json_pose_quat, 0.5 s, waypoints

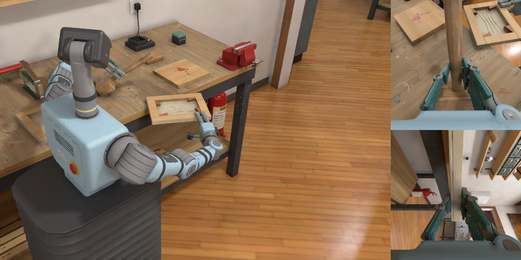R 605 108 10, 50 86 0, 0 0 100, 20. L 472 518 101, 57 -43 -70, -63 -77 -4, 26. Camera -447 -918 1005, 57 57 -59, 73 -68 5
{"right": {"position": [0.605, 0.108, 0.010], "rotation": [0.184, 0.184, 0.684, 0.682], "gripper": 0.020}, "left": {"position": [0.472, 0.518, 0.101], "rotation": [0.114, 0.866, -0.318, 0.369], "gripper": 0.026}}

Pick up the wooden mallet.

{"right": {"position": [0.605, 0.108, 0.011], "rotation": [0.184, 0.183, 0.684, 0.681], "gripper": 0.001}, "left": {"position": [0.497, 0.501, 0.063], "rotation": [0.054, 0.919, -0.337, 0.195], "gripper": 0.000}}
